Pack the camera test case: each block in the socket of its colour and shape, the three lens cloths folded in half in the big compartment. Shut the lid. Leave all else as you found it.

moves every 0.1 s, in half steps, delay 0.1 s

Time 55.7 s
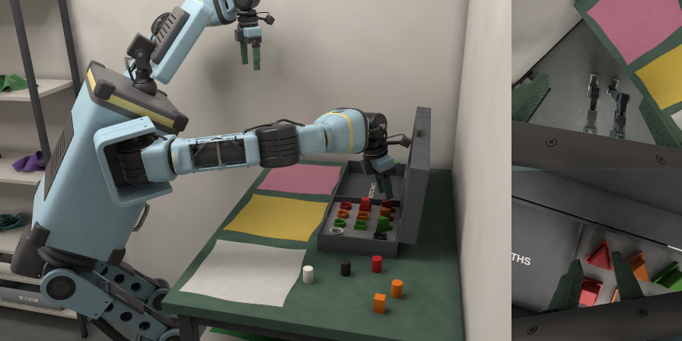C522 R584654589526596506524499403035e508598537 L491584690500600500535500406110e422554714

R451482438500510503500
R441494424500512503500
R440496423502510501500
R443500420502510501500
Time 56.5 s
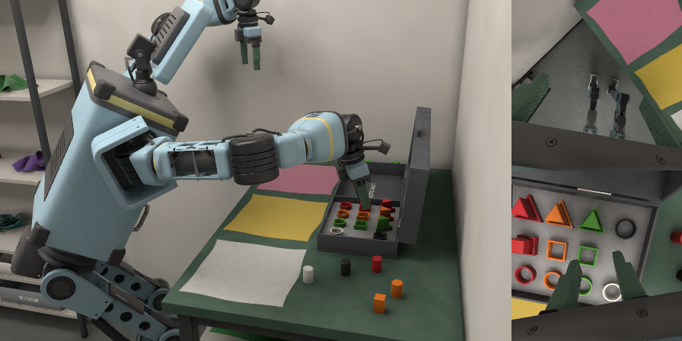C522 R563651559527596502510500400038e495595502 L491584690500600500535500406110e422554714

R462508410499510502503
R463508409499510502500
R465510410500510500500
R468514418500510500500
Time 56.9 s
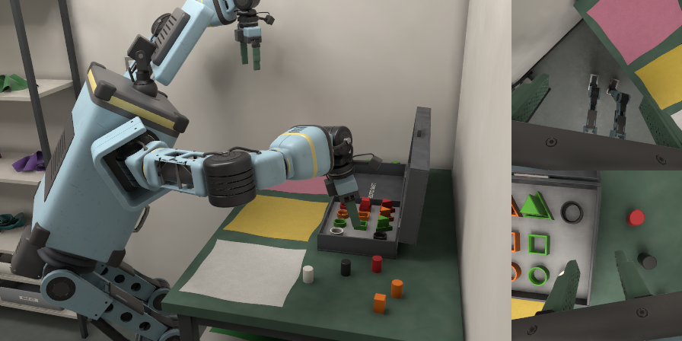C522 R554653537526597500501500400044e479601484 L491584690500600500535500406110e422554713

R473520428500508500500
R481530449
R488536471499504502503
R495530488
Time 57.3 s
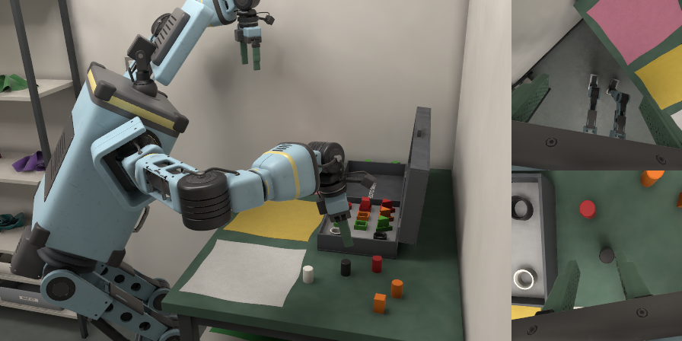C522 R549657524526596499497500400044e472606478 L491584690500600500535500406110e422554714

R500520497
R500510500
hold
hold
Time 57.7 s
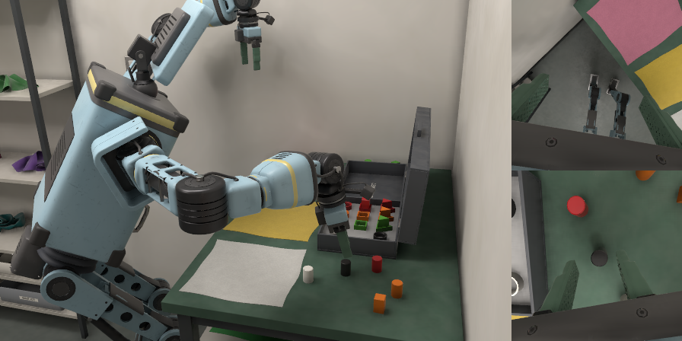C522 R548662523526597498496500400047e471607477 L491584690500600500535500406110e422554714

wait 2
R500508500
R501516498
R504526498e502496501
R504534498
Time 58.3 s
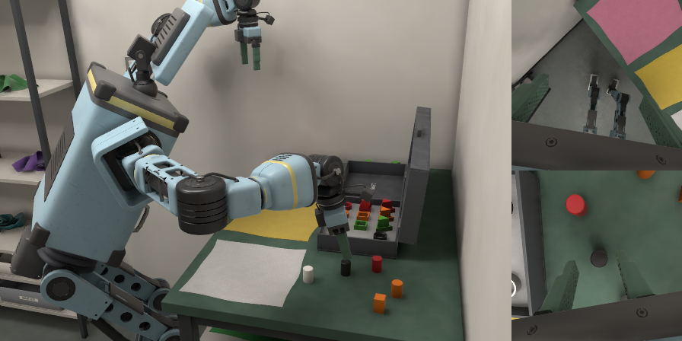C522 R548663523526597498496500400047e471607477 L491584690500600500535500406110e422554713

R501534498
R498532499
R500522500
R500516500
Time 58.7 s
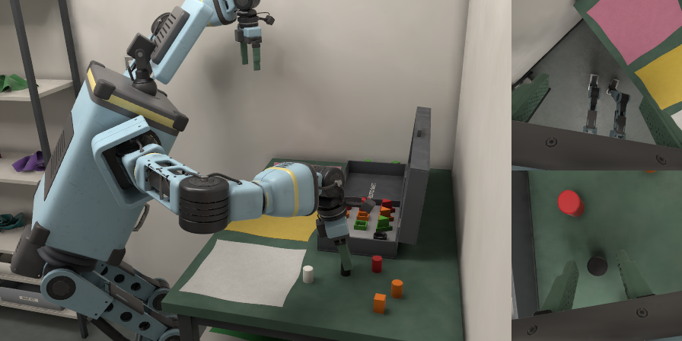C522 R549671522526597498496500400047e472607478 L491584690500600500535500406110e422554714

R500510500
hold
hold
hold
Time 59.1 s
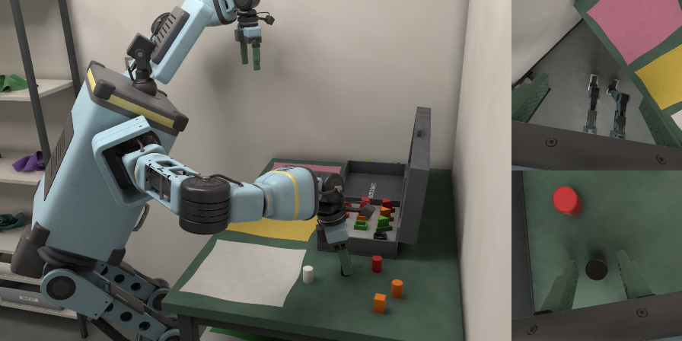C522 R549673522526597498496500400047e472607478 L491584690500600500535500406110e422554714

R500498500500500500495
hold
R500500500500500500495
R500500500500500500495
R500500500500500500495
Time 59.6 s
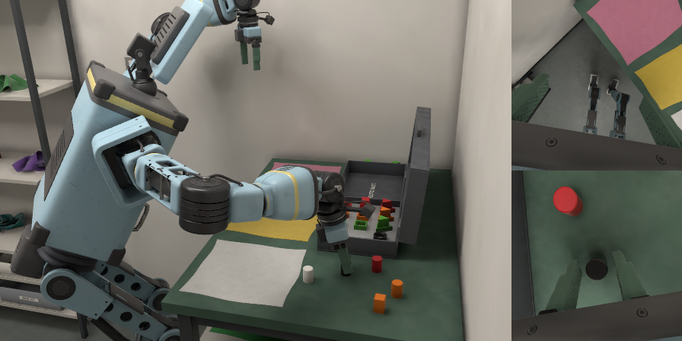C522 R549673522526597498496500400037e472607478 L491584690500600500535500406110e422554714

R500500500500500500495
R500500500500500500495
R500500500500500500495
R500500500500500500495
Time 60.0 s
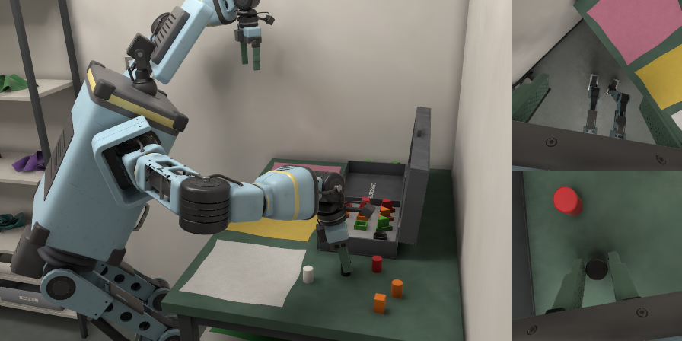C522 R549673522526597498496500400027e472607478 L491584690500600500535500406110e422554714

R500500500500500500495
R500500500500500500495
hold
R500500500500500500495
R500500500500500500504
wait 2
R500494500
R500484500
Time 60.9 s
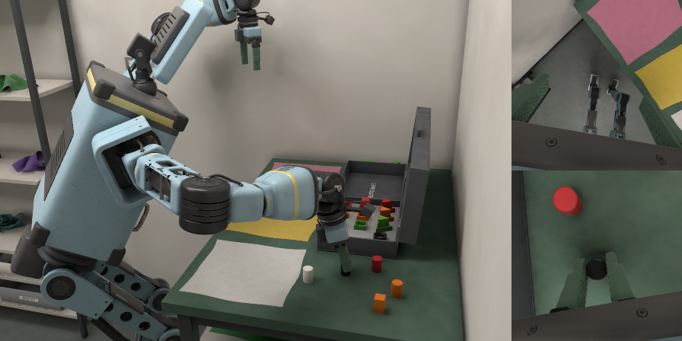C522 R549673522526597498496500400023e472607478 L491584690500600500535500406110e422554714

R500468500
R500454500
R503444503
R506440508
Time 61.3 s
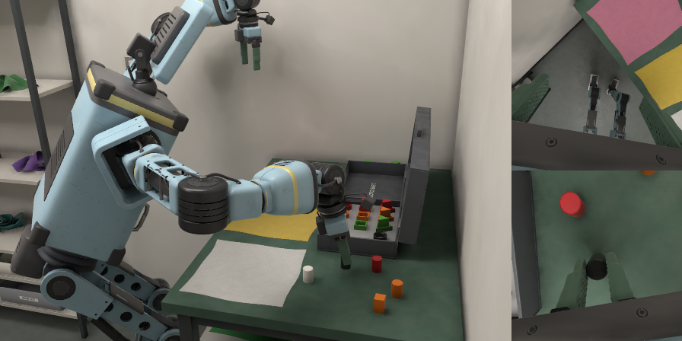C522 R549666522526597499496500400023e472607478 L491584690500600500535500406110e422554714

R519444527
R536452547e542470534
R549470565e561466551
R557484574e562466560
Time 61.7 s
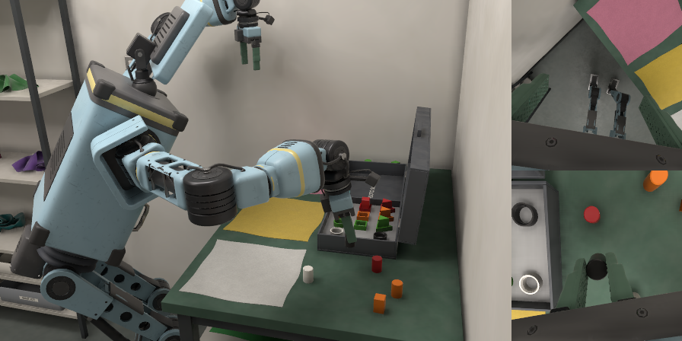C522 R553654528526597499496500400023e477603482 L491584690500600500535500406110e422554714

R563494574
R564496567
R562502557
R555510543
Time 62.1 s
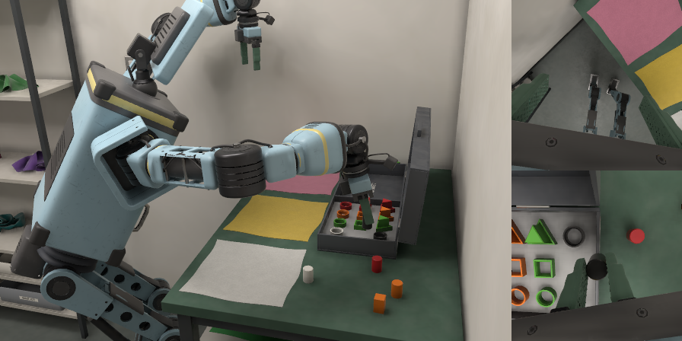C522 R566652544525597498495499400023e491597496 L491584690500600500535500406110e422554714

R536524526498498499500
R516534512
R506530502
R501520498
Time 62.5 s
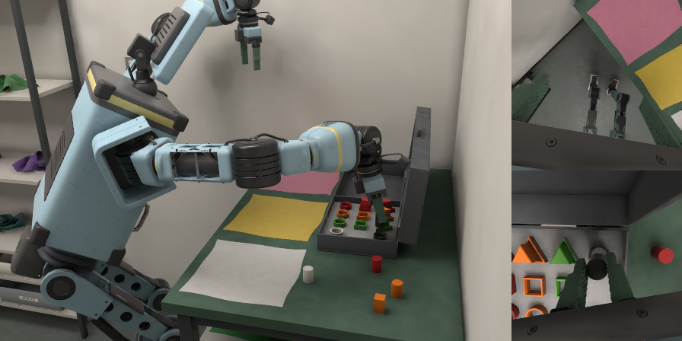C522 R574657550526597498496499400023e498599506 L491584690500600500535500406110e422554714

hold
hold
hold
R498504499
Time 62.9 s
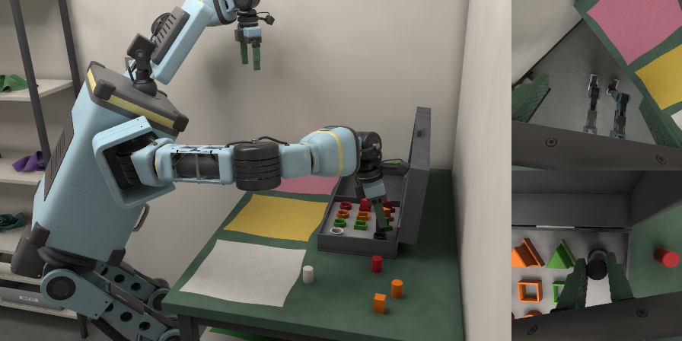C522 R574659550526597498496499400023e498599505 L491584690500600500535500406110e422554714

R498508499
R500510500
R500512500
R500512500e500494503
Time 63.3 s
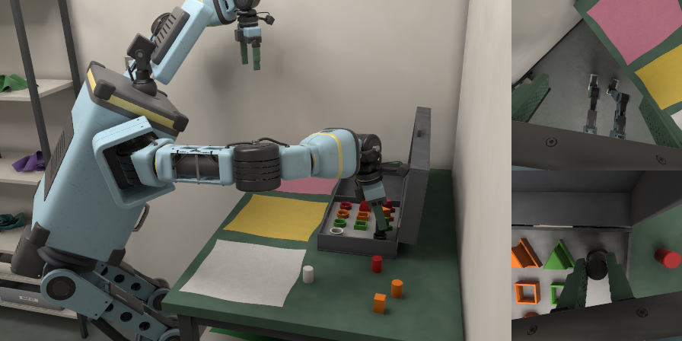C522 R574661550526597498496499400023e498600505 L491584690500600500535500406110e422554714

R500512500e502498501
R500510500e500504500
R498514499
R500510500
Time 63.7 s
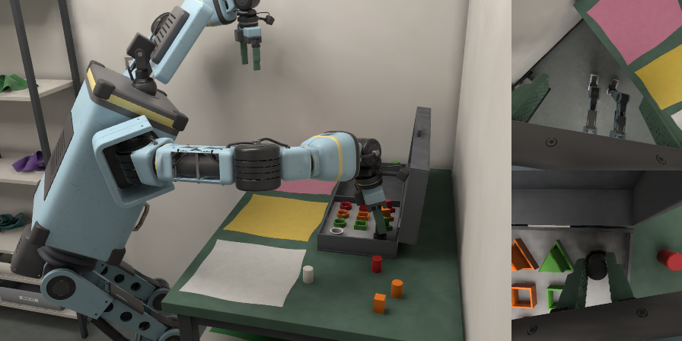C522 R574664550526597498496499400023e498600506 L491584690500600500535500406110e422554714

R500508500
R500506500
hold
hold
R500502500500502500511
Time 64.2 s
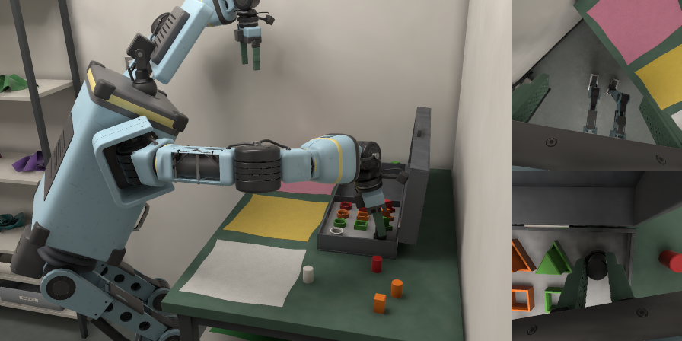C522 R574665550526597498496499400023e498601506 L491584690500600500535500406110e422554714

hold
hold
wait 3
R500492500
R500484500
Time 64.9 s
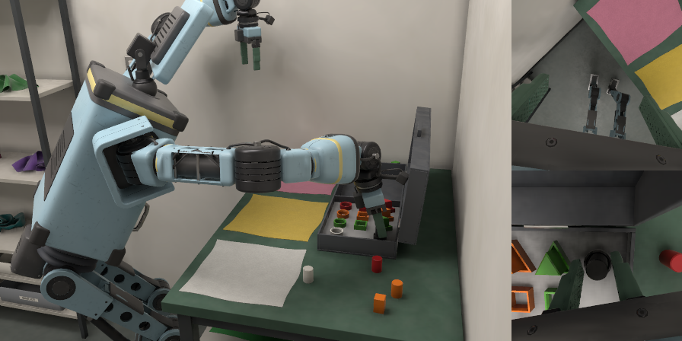C522 R574665550526597498495499400034e498601506 L491584690500600500535500406110e422554714

R500470500
R498458499
R497450492
R489450479500502500500
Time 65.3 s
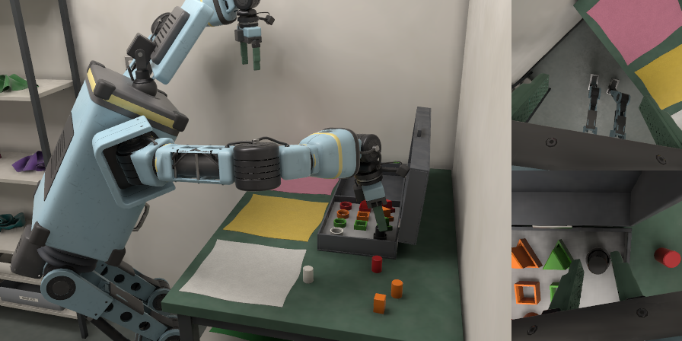C522 R574658550526597498496499400034e497598504 L491584690500600500535500406110e422554714

R476464455500508500500e474484463
R463482430500512500500
R459494416502514501500
R463500412502516501503
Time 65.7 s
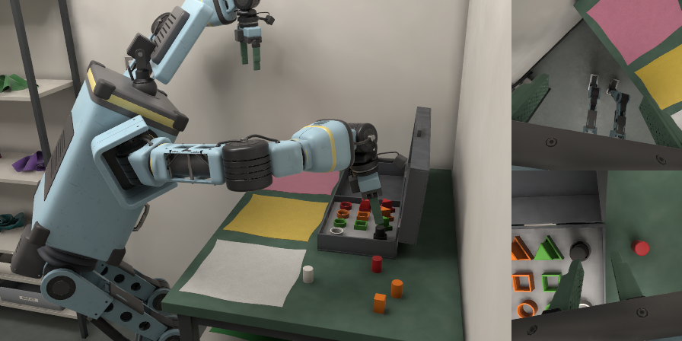C522 R569651540526596496490499400034e491597497 L491584690500600500535500406110e422554714

R473504410500516500500
R480506408500514500504
R487506406500512500500
R492506403500514500500
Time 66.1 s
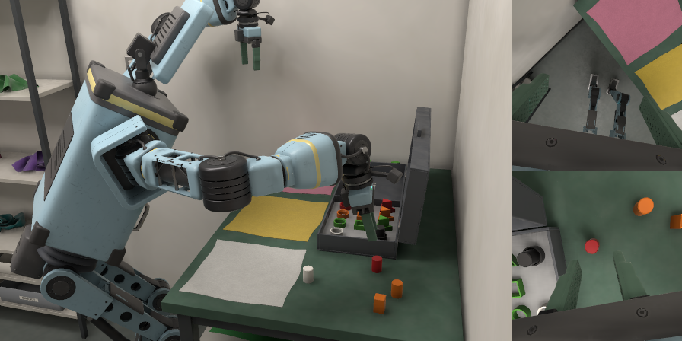C522 R563652521526597494479500402039e481601485 L491584690500600500535500406110e422554714

R495508403500514500500
R498508405500512500504
R499512411500512500500
R498518421500512500500
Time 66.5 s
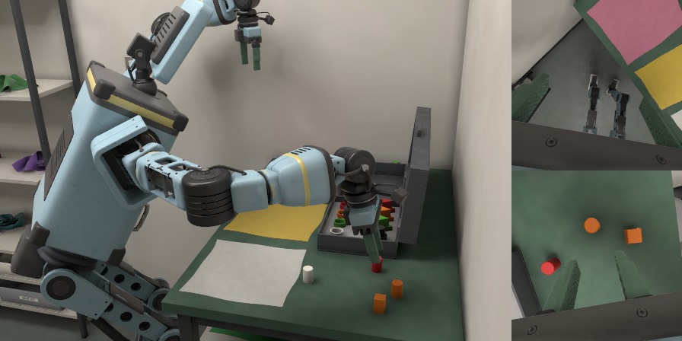C522 R562654497525597492469501405043e473605479 L491584690500600500535500406110e422554714

R499528446
R500536470500504500500
R501530487
R500520497
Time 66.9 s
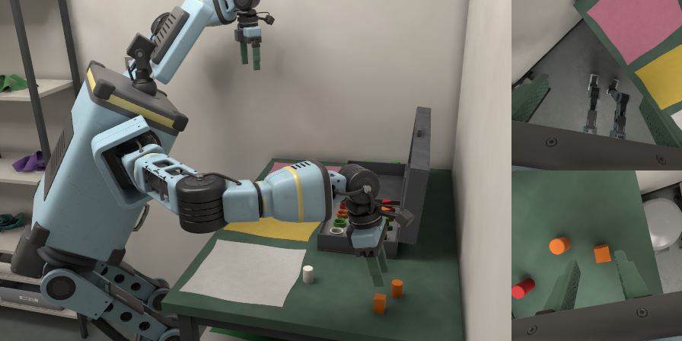C522 R561659487524597492464501407043e471606478 L491584690500600500535500406110e422554714

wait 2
R500500500
hold
R500502500
R500508500
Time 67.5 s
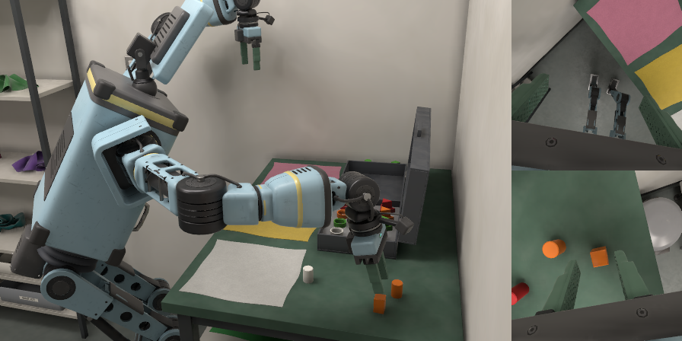C522 R561662487524597491464501407043e471607477 L491584690500600500535500406110e422554714

R500516500
R501524498
R501532498
R500534500
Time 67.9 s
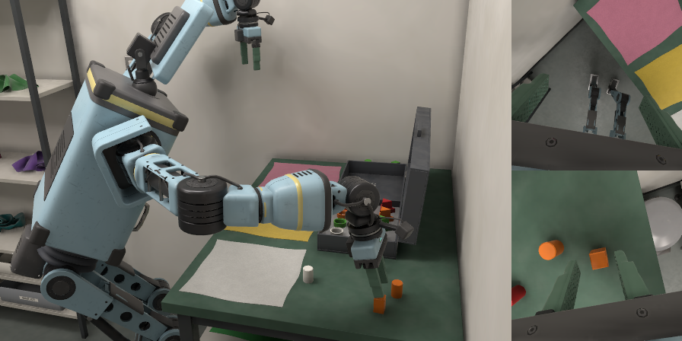C522 R561665487524597491464501407043e472607478 L491584690500600500535500406110e422554714

R500530500e503496503 Le501500498
R500522500
R500514500498500499500
R498510499
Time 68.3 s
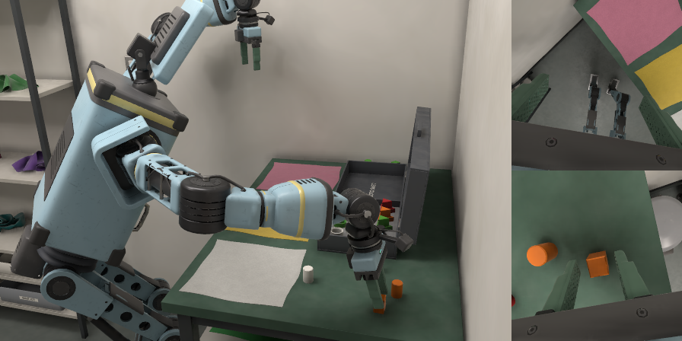C522 R562671487524597491464501407043e472607478 L491584690500600500535500406110e422554714

hold
hold
hold
R500500500500500500495
hold
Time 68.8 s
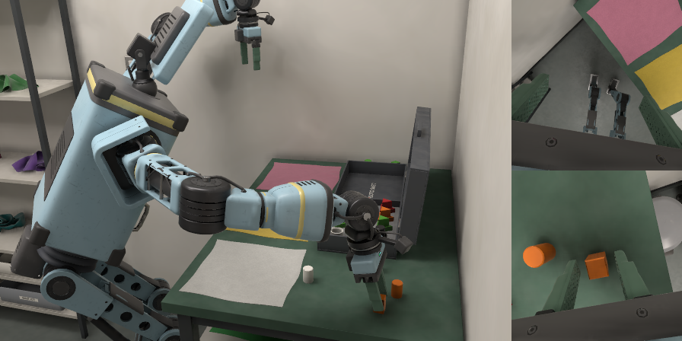C522 R561672486525596491464500407042e472607478 L491584690500600500535500406110e422554714

hold
R500500500500500500495
hold
R500500500500500500495
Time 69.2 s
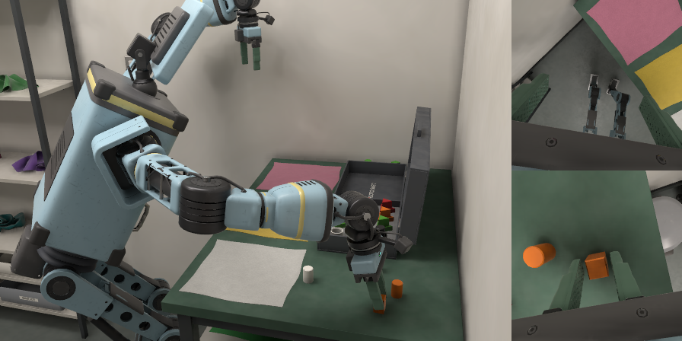C522 R561673486525596491464500407033e472607478 L491584690500600500535500406110e422554714

hold
R500500500500500500495
hold
R500500500500500500495
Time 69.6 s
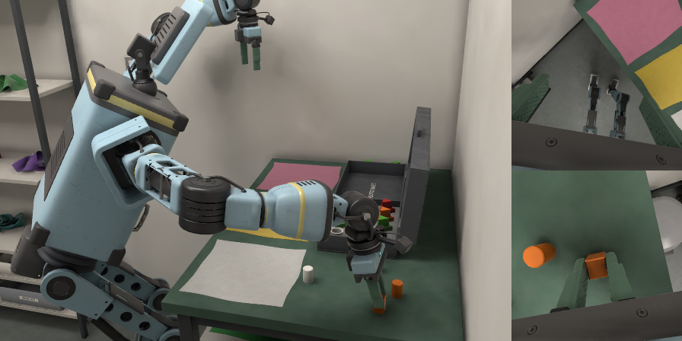C522 R561673486525596491464500407023e472607478 L491584690500600500535500406110e422554714

hold
hold
R500500500500500500495
R500500500500500500495
R500500500500500500504
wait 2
R500492500
R500482500
R500466500
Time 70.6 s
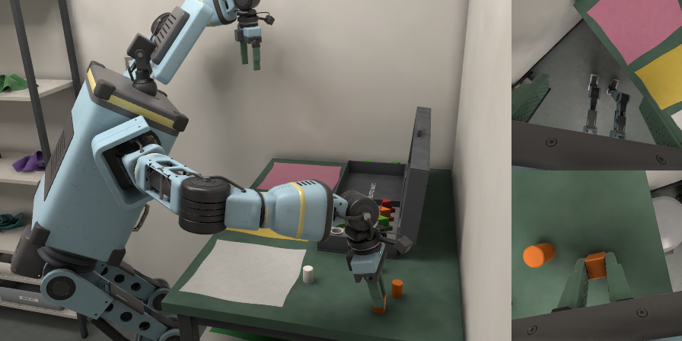C522 R561672486525596491464500407021e472607478 L491584690500600500535500406110e422554714

R502452501
R500442506
R501438514
R500446540
